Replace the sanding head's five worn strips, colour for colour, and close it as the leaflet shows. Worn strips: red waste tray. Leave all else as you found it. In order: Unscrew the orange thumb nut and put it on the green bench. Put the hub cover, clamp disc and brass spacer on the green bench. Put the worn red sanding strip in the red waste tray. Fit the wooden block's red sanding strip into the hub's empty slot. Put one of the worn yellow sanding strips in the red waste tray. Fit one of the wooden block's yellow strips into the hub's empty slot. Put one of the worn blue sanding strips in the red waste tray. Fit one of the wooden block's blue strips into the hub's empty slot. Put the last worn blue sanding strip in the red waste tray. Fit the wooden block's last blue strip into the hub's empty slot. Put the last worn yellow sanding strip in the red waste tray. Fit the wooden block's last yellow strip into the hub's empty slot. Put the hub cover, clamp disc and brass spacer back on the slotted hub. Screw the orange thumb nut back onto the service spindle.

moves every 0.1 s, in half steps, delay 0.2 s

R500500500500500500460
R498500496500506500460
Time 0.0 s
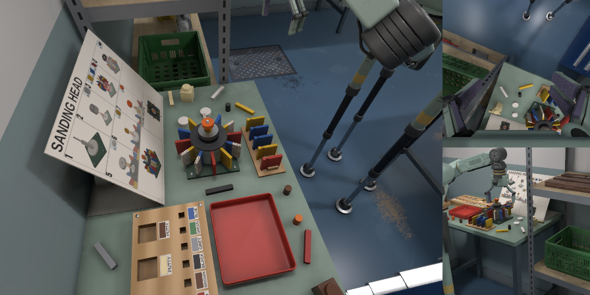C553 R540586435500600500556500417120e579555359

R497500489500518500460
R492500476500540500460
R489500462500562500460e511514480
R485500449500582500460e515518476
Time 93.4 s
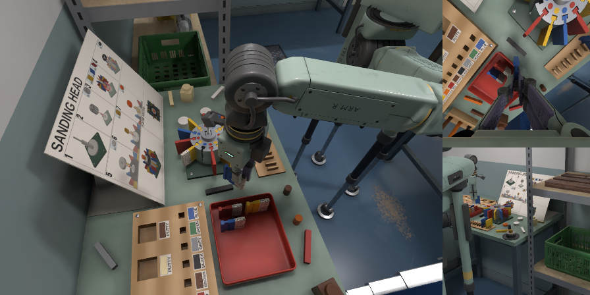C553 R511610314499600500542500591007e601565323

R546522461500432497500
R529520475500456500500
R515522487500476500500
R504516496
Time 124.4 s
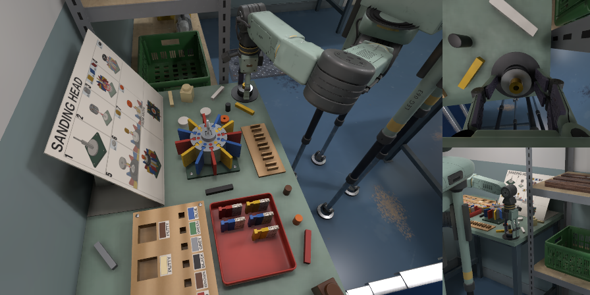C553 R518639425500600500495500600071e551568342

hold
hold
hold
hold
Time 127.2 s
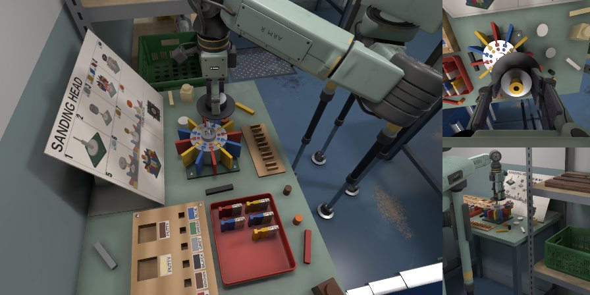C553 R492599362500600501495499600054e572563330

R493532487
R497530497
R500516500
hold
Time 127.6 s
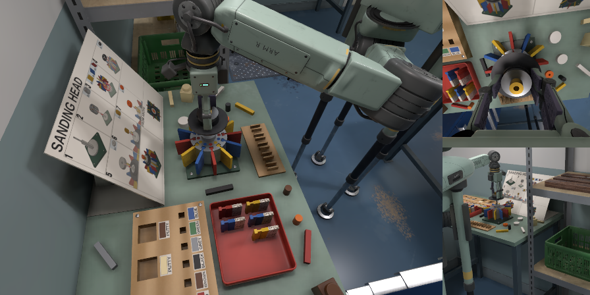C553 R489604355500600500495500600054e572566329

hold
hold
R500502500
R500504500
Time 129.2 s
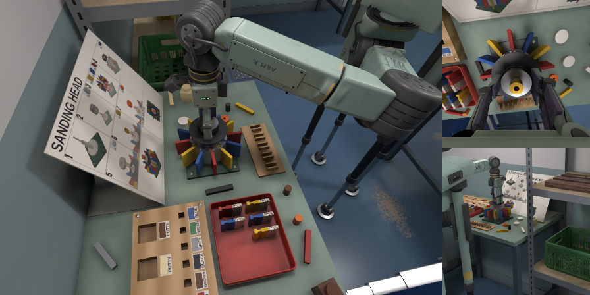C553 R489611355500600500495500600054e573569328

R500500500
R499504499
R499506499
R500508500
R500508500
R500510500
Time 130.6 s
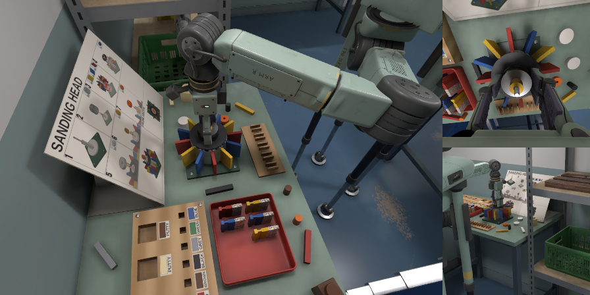C553 R489617355500600500495500600054e573572327

R500508500
R500498500
hold
hold
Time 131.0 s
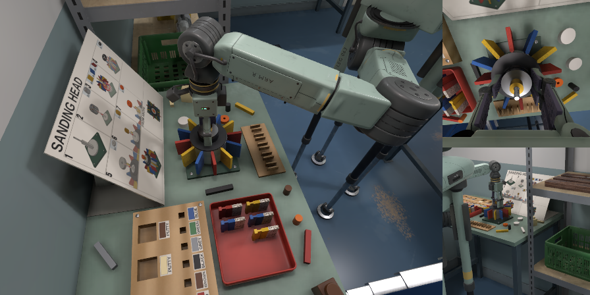C553 R489618355500600500495500600054e573572327

hold
hold
hold
R500500500500500500516
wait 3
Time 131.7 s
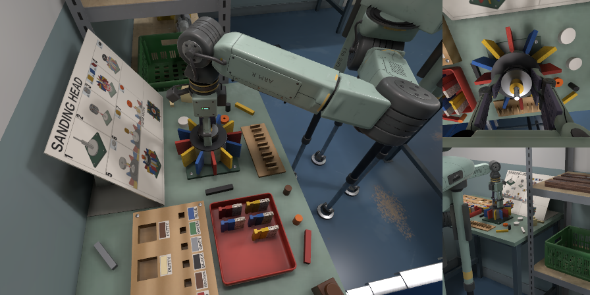C553 R488618355500600500495500600055e573572327

hold
hold
R501496501
R501482501
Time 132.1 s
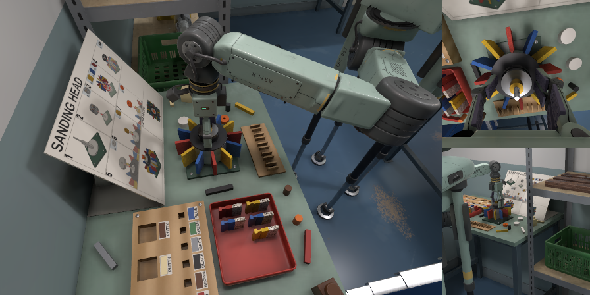C553 R488618355500600500495500600070e573572327

R500462500
R500432503500498500500
R503416508500492500474
R508422521500476500500
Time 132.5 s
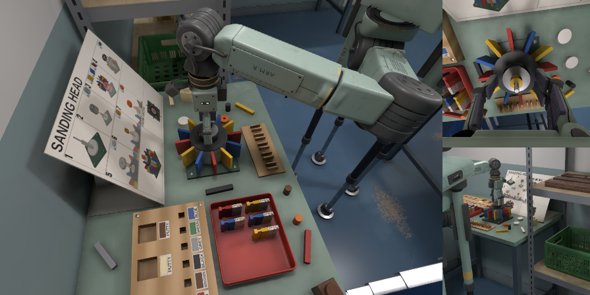C553 R489610355500600500495500600070e573568328

R512452539500458500500
R518496559500438500500
R523532572500424500500
R526560580501414499500
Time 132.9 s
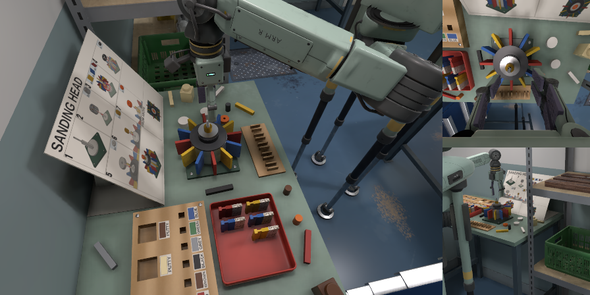C553 R491600363500600500468500595052e573560331

R529572583501410499500e497502500
R527576579501414499500e486526495
R526580574500420500500e480526498
R518582559500436500500
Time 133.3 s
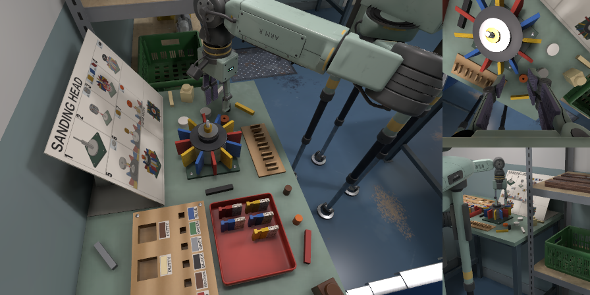C553 R497614380500600500419500558044e572561331

R515576542501454501500
R508560521503476500500
R502540507
hold
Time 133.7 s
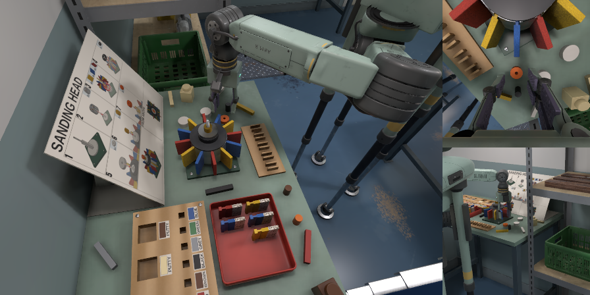C553 R500629389500600500404500527044e569564331

R500504500
hold
hold
R500508500
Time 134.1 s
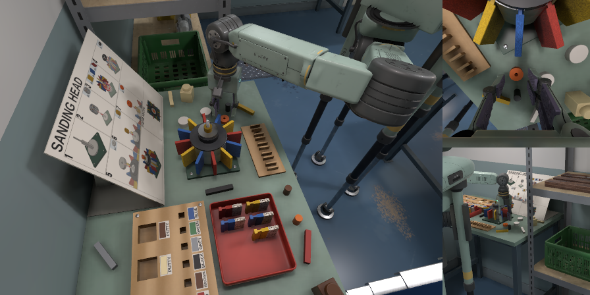C553 R500632389500600500404500527044e569565331

R500516500
R500528500
R500534500
R500532503
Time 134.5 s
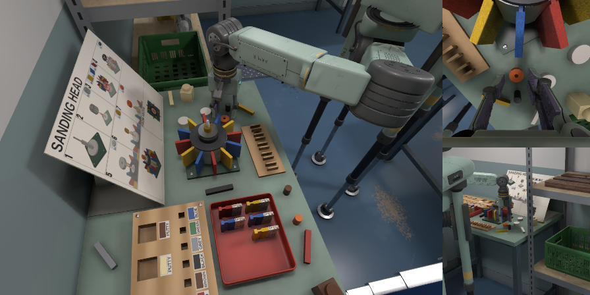C553 R500635389500600500404500527044e568566331

R500522500500500500476
R500512500
hold
hold
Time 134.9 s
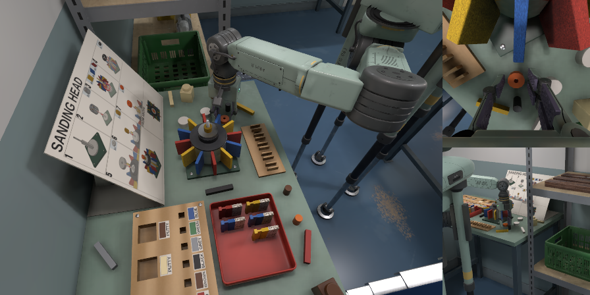C553 R500640389500600500404500527041e567568331

hold
hold
hold
hold
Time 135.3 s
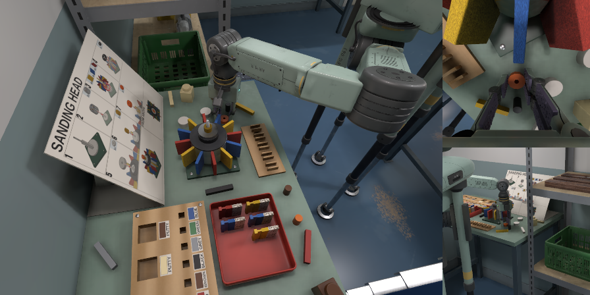C553 R500640389500600500404500527030e567568331

R500496500
R500486500
R500470500
R500444497500498500500
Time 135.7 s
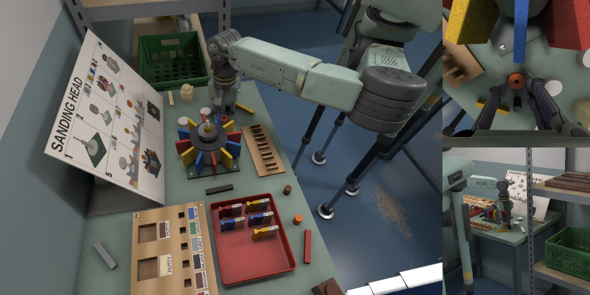C553 R500639389500600500404500527029e568568331

R497418494500494500500e511470505
R495404487500486500500e508490500
R491396475500474500500e508490500
R486406456499456499500
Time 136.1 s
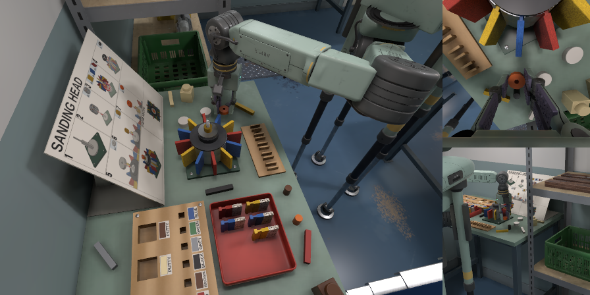C553 R499623388499600500402499522029e570564331

R480412440499438499500
R474432423500422500500e520464508
R470446410500410500500e511490500
R471462409500408500500e507496498
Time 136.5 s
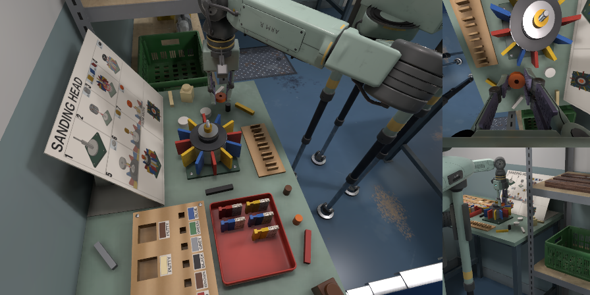C553 R495605376500600500402500481029e574557333

R473474416499414499500e506486506
R479486433499430499500
R485498449499448501500
R492512473499472501500
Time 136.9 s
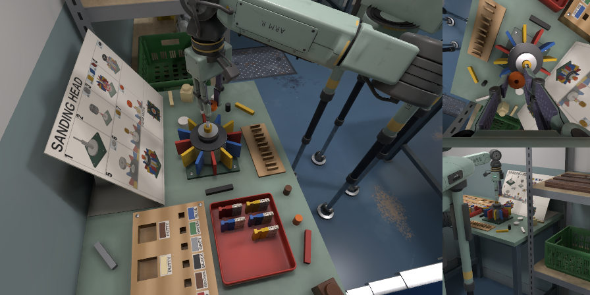C553 R490599359501600501431501428029e575555333

R496518490
R497514500
R500506500
hold
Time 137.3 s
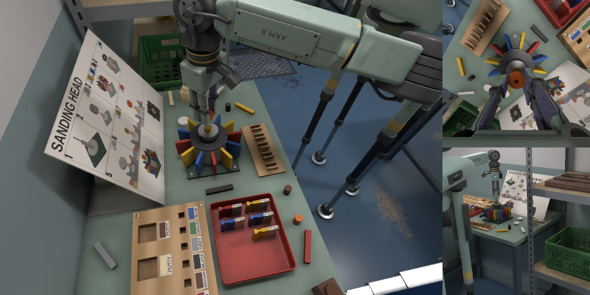C553 R489602355500600500440500420029e575555333

hold
hold
R500502500
R501506501
R501508501
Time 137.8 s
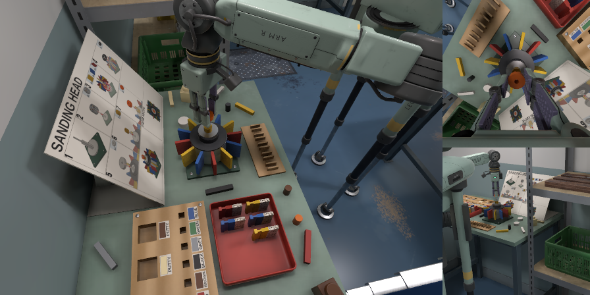C553 R489602355500600500440500420029e575555333

R500508500
R500508500
R500510500
R500510500
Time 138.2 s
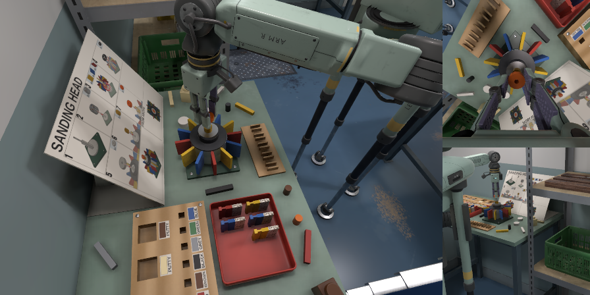C553 R489603356500600500440500420029e575556332

R500510500
R500510500
R500510500
R500510500
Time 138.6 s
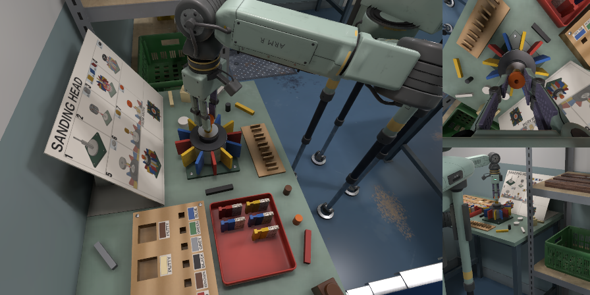C553 R489606356500600500440500420029e576556332

R500508500
R500508500
R500508500
R500508500
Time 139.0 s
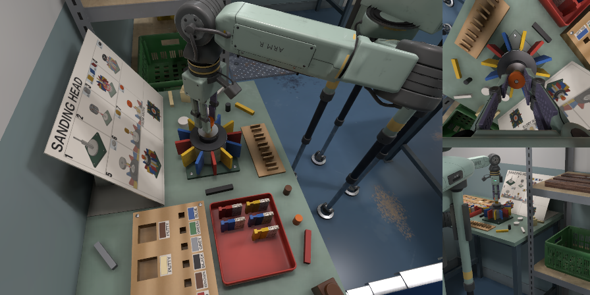C553 R489607356500600500440500420029e576557332

R500500500
hold
hold
hold
hold
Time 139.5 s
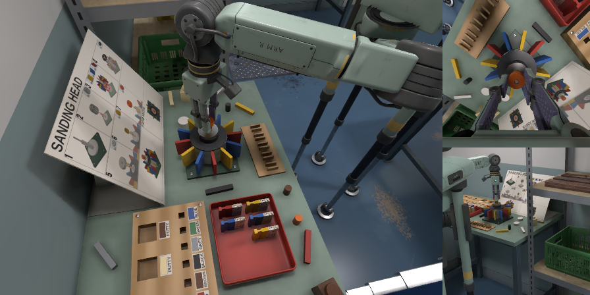C553 R489607356500600500440500420029e576557332

hold
R500502500500502500500
R500502500500508500500
R501502499500532500500
R501502499500560500500
R501502499500590500500
R500502497500612500500
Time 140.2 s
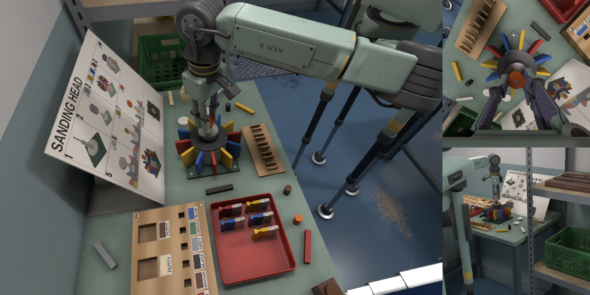C553 R489607356500600500429500430029e575559331

R500502497500620500500
R500502497500622500500
R499502499500624500500
R499502499500622500500
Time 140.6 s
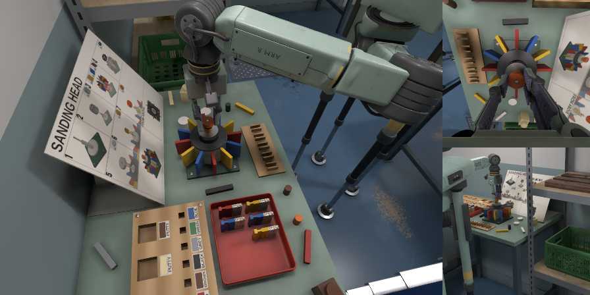C553 R489607355500600500400500501029e574564329

R499502499500622500500e500510497
R499502499501622501500
R499502499501620501500e500510497
R499502499500622500500e501494501
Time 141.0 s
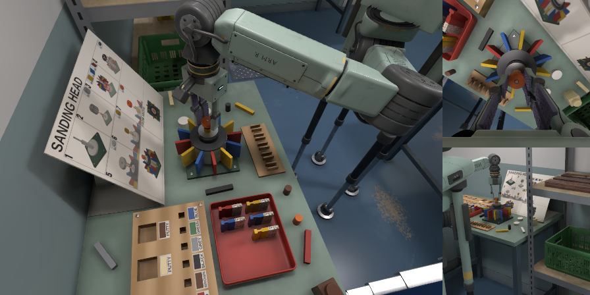C553 R489607355500600500438500579029e572568329

R497502500500624500500
R497502500501620501500e499506499
R497502500501622501500e503496500
R499502501500622500500
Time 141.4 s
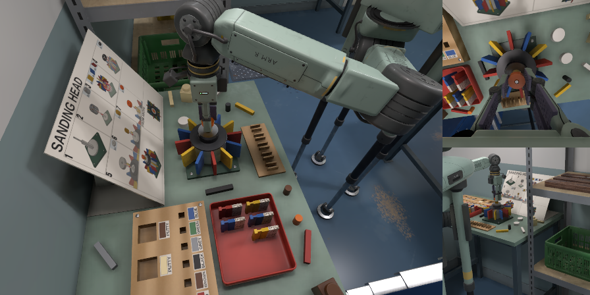C553 R489607355500600500521500598029e572568329

R499502501500624500500
R499502501501622501500e503498500
R499502501501622501500
R499502501500624500500e500500500
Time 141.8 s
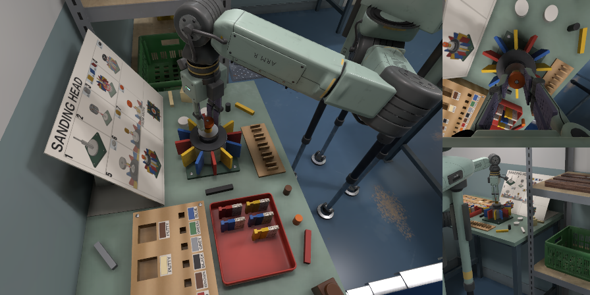C553 R489608355500600500588500547029e572568328

R499502501500624500500e504492501
R501502501500622500500
R501502501500622500500e501504499
R501502501501622501500e504498498
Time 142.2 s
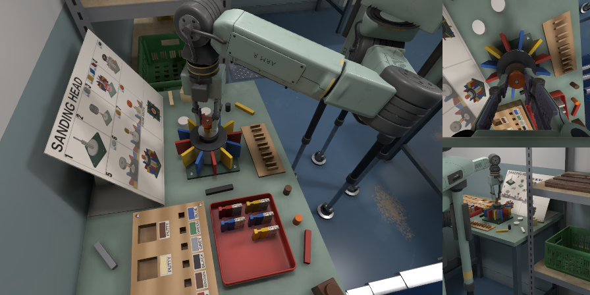C553 R489608355500600500592500461029e572567329

R501502501501622501500
R501502501500618500500
R500502500500598500500
R500502500501572501500
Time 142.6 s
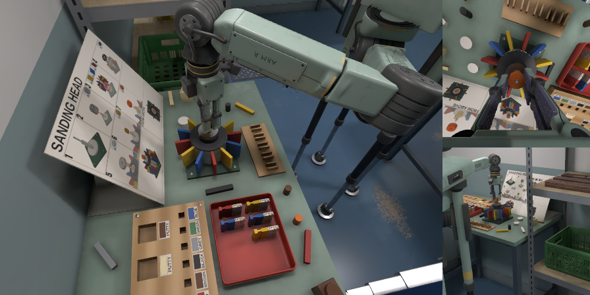C553 R489608356500600500529500404029e572569328

R500502500500538500500
R500502500500516500500
hold
hold
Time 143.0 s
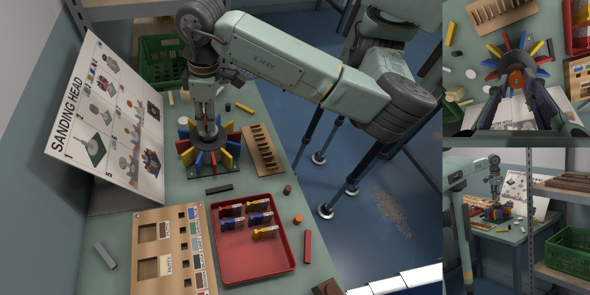C553 R489608356500600500486500401029e571571328

R500500500500496500511
R500500497500488500500
R500500497500466500500
R500498500500438500500
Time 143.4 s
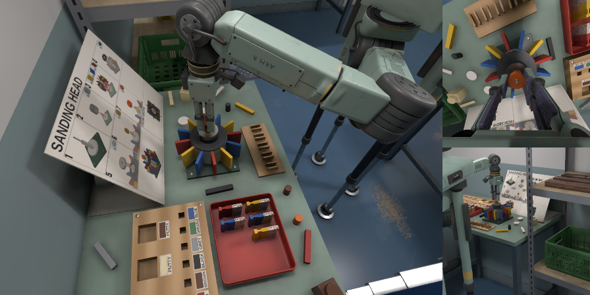C553 R489608356500600500486500401031e571571328

R500498500500410500500
R500500500500390500500
R500500500500380500500
R500500500500378500500
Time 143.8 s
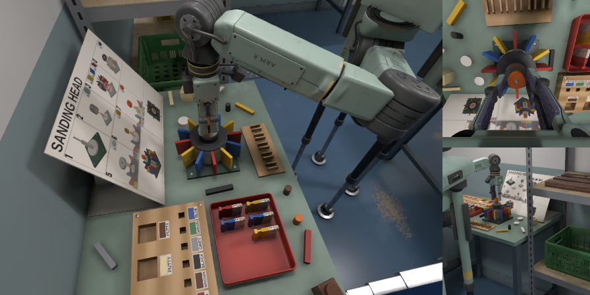C553 R489608355500600500536500407040e572568329

R500500500501378501500e512466508
R500500500500376500500
R500498500500378500500
R500500500500378500500e504486504
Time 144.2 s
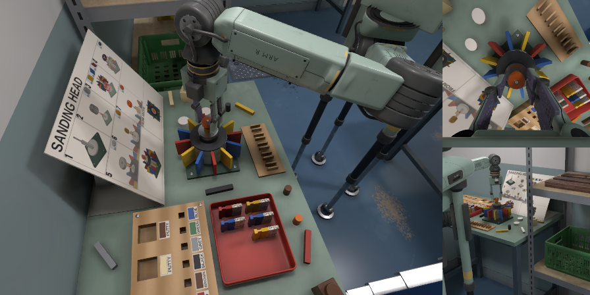C553 R489608355500600500595500469040e574561330

R501500499500378500500e503496500
R500500500500378500500e503498500
R499500501500380500500e500502500
R500500500500380500500
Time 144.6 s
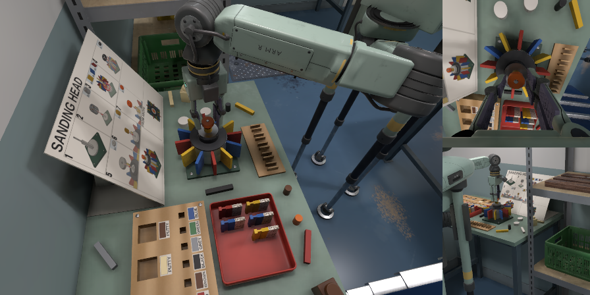C553 R489608355500600500585500553040e575559331

R500500500500380500500e500504497
R500498500500376500500
R500502500500376500500e499506499
R500500500499378499500e500502500
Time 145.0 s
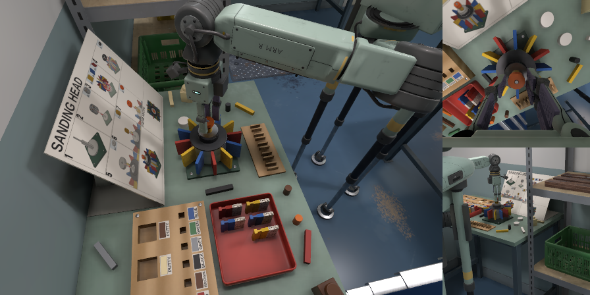C553 R489608356500600500513500599040e575558331

R500500500500378500500e499504499
R500498500500376500500e500498500
R500500500500378500500e500494503
R500500500500376500500e500502500
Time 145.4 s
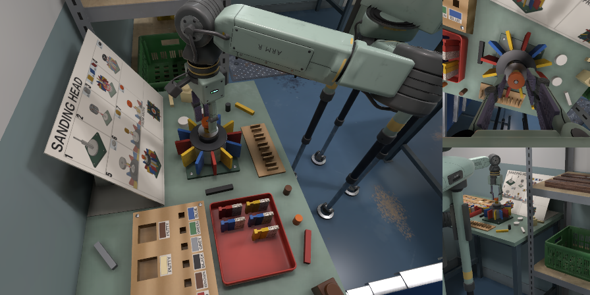C553 R489608355500600500432500574040e575559331

R500500500500378500500e500500500
R500502500500380500500e497508497
R500500500500380500500
R500500500501380499500
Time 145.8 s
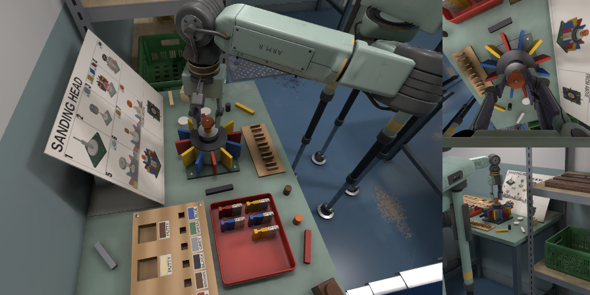C553 R489608355500600500400500495040e575559331

R501498499501404499500e506478508
R500500500500426500500
R500502500500460500500
R500500500500486500500
